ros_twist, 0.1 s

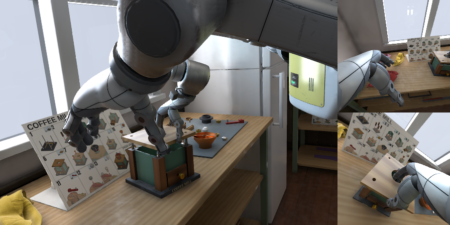R 518 -95 173, 0 0 -100, 68 -74 1, 55, tips 13 15 134, 26 87 136, 8 87 135, -11 46 60. L 582 419 342, -9 -50 -86, -94 33 -10, 104, tips 9 10 133, 25 -112 135, 6 -113 135, -11 -113 131. Base. Camera 514 845 473, 0 -97 -23, -100 2 -8

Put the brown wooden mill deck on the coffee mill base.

right_twist: {linear: {x: 0.000, y: 0.000, z: 0.000}, angular: {x: 0.00, y: 0.00, z: 0.00}}
right_gripper: {position: 0.041}
right_thumb: {thumb_x: 0.000, thumb_y: 0.000, thumb_z: 0.000}
right_index: {index_x: 0.000, index_y: 0.000, index_z: 0.000}
right_middle: {middle_x: 0.000, middle_y: 0.000, middle_z: 0.000}
right_ring: {ring_x: 0.000, ring_y: 0.000, ring_z: 0.000}
left_twist: {linear: {x: 0.000, y: 0.000, z: 0.000}, angular: {x: 0.00, y: 0.00, z: 0.00}}
left_gripper: {position: 0.104}
left_thumb: {thumb_x: 0.000, thumb_y: 0.000, thumb_z: 0.000}
left_index: {index_x: 0.000, index_y: 0.000, index_z: 0.000}
left_middle: {middle_x: 0.000, middle_y: 0.000, middle_z: 0.000}
left_ring: {ring_x: 0.000, ring_y: 0.000, ring_z: 0.000}
cmd_vel: {linear: {x: 0.000, y: 0.000}, angular: {z: 0.00}}
